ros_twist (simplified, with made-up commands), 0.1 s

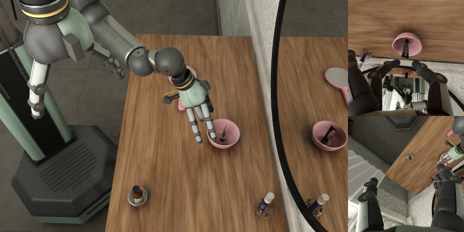R 559 26 1252, 0 0 -100, 0 100 0, 126, tips 0 -75 145, 23 74 147, 0 74 147, -23 74 147. L 599 371 893, 43 31 -85, -65 76 -5, 26, tips 0 23 145, 23 -102 129, 0 -21 146, -23 -103 129. Camera 925 -91 1639, -43 41 -81, 69 73 0

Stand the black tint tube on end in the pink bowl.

right_twist: {linear: {x: 0.000, y: 0.000, z: 0.000}, angular: {x: 0.00, y: 0.00, z: 0.00}}
right_gripper: {position: 0.126}
right_thumb: {thumb_x: 0.000, thumb_y: 0.000, thumb_z: 0.000}
right_index: {index_x: 0.000, index_y: 0.000, index_z: 0.000}
right_middle: {middle_x: 0.000, middle_y: 0.000, middle_z: 0.000}
right_ring: {ring_x: 0.000, ring_y: 0.000, ring_z: 0.000}
left_twist: {linear: {x: -0.031, y: -0.020, z: 0.064}, angular: {x: 0.00, y: 0.00, z: 0.00}}
left_gripper: {position: 0.026}
left_thumb: {thumb_x: 0.000, thumb_y: 0.000, thumb_z: 0.000}
left_index: {index_x: 0.000, index_y: 0.000, index_z: 0.000}
left_middle: {middle_x: 0.000, middle_y: 0.000, middle_z: 0.000}
left_ring: {ring_x: 0.000, ring_y: 0.000, ring_z: 0.000}
